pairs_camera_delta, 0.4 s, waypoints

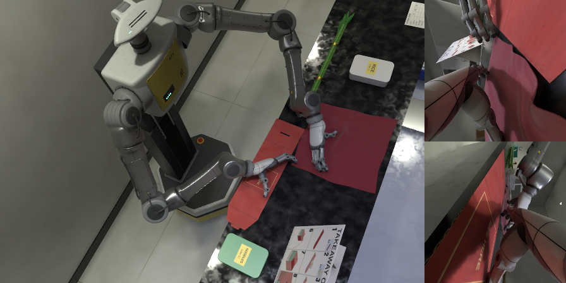R 276 157 1518, 68 69 25, 67 -72 16, 104, tips 6 -39 115, 24 142 112, 7 143 112, -12 143 108. L 479 46 1538, 75 54 39, 38 -83 41, 104, tips 6 40 114, 25 -142 112, 7 -143 112, -11 -143 108. Base. Camera 1451, -17 -44 -88

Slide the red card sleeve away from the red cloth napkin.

R: position x=-1 y=+0 z=+5 rotation rx=+0.0 ry=-1.0 rz=-1.9 thumb thumb_x=+0 thumb_y=+0 thumb_z=+0 index index_x=+0 index_y=+0 index_z=+0 middle middle_x=+0 middle_y=+0 middle_z=+1 ring ring_x=+0 ring_y=+0 ring_z=+0 | L: position x=+3 y=+2 z=+6 rotation rx=+0.3 ry=+0.0 rz=-0.3 thumb thumb_x=+0 thumb_y=-2 thumb_z=+1 index index_x=+5 index_y=+4 index_z=+2 middle middle_x=+0 middle_y=+0 middle_z=+0 | base forward=-1 left=+0 turn_left=+0.0
